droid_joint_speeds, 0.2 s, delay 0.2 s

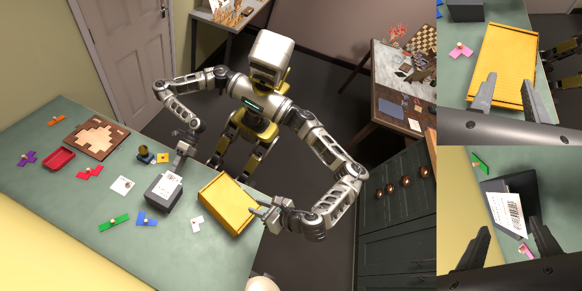R joints 76 41 -82 122 -152 77 -15, 519 -95 109, 81 14 -57, -57 -9 -82, 56. L joints 103 58 -95 75 -41 89 -80, 480 256 196, -9 -70 -71, -99 15 -3, 36. Torso joints 363. Base. Camera 799 219 875, -53 -26 -81, -59 80 12

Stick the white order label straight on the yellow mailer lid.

[-0.02, -0.02, -0.01, -0.08, -0.02, -0.06, -0.02, 0.49, 0.00, 0.00, 0.00, 0.00, 0.00, 0.00, 0.00, 0.68, 0.000, 0.000, 0.000, 0.00]
